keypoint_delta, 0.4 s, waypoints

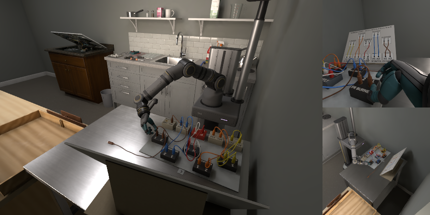R -23 479 607, 66 58 -48, -46 -20 -87, 11, tips 13 23 90, 14 56 91, 5 37 62. Base. Camera 621, 1 49 87, 100 -1 0

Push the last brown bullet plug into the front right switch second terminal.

R483472512498498497502500504t500500500i500500500m500500500 B500500500
